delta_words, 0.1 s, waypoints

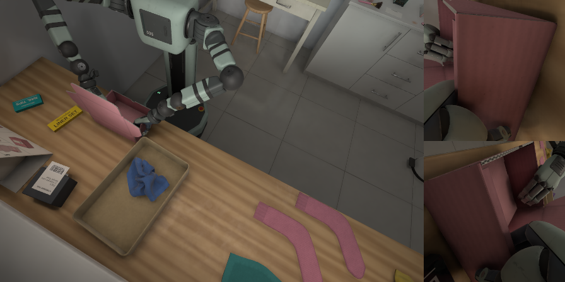R -430 885 578, -24 91 -33, 86 5 -50, 6, tips 13 30 104, 18 48 106, 4 50 106, -10 51 102. L -226 896 467, -20 82 -54, 92 -3 -39, 5, tips 12 -33 103, 16 -49 105, 4 -50 105, -10 -51 102. Base. Camera 1664, 10 89 45, 99 -11 0

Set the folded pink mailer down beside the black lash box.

R left 2 down 2 tipaway 0 open 3t500499500i500501500m500501500r500502500 L down 4 tipaway 0 open 3t501501500i500499500m500499500r500499500 B500499500
